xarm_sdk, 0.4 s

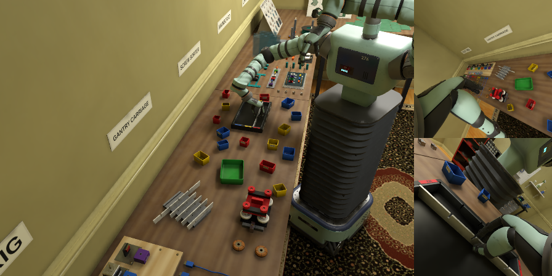R 296 -381 26, -4 4 -100, -44 89 6, 6, tips 13 30 105, 20 48 106, 6 50 105. L 468 -10 514, 0 1 -100, -100 0 0, 81, tips 13 10 103, 18 -89 104, 3 -90 105. Base. Camera 1454 595 985, -51 -63 -59, -75 65 -4
right.set_servo_cartesian([295.5, -381.0, 25.8, 176.8, -0.7, -153.5])
right.set_gripper_position(68)
right.move_thumb(12.7, 30.1, 104.7)
right.move_index(20.5, 48.4, 106.0)
right.move_middle(5.5, 49.9, 105.2)
left.set_servo_cartesian([467.8, -10.0, 514.0, 179.8, 0.3, -89.9])
left.set_gripper_position(850)
left.move_thumb(12.7, 10.3, 103.3)
left.move_index(17.8, -89.0, 104.3)
left.move_middle(3.4, -89.5, 105.2)
base.move(0.0, 0.0, 0.0)

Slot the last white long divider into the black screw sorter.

right.set_servo_cartesian([295.2, -380.5, 26.3, 176.8, -0.7, -153.5])
right.set_gripper_position(173)
right.move_thumb(12.7, 25.2, 104.7)
right.move_index(20.5, 54.4, 105.0)
right.move_middle(5.5, 54.2, 105.2)
left.set_servo_cartesian([467.8, -10.2, 514.0, 179.8, 0.3, -89.9])
